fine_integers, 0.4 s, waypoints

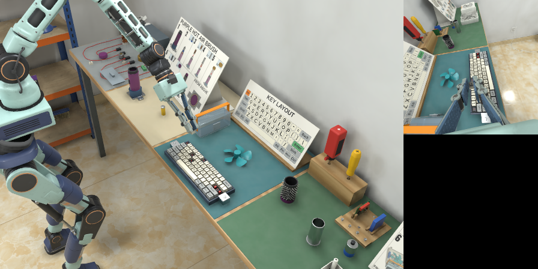R 486 -400 937, 11 -68 -72, -99 -15 -1, 14. Base. Camera -103 -1329 1838, 43 63 -65, 83 -56 0
48576,-40000,93736,19221,-16686,7812,1413,0,0,0

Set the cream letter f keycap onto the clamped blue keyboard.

46517,-43613,87163,17567,-17920,7251,701,3,-22,-1
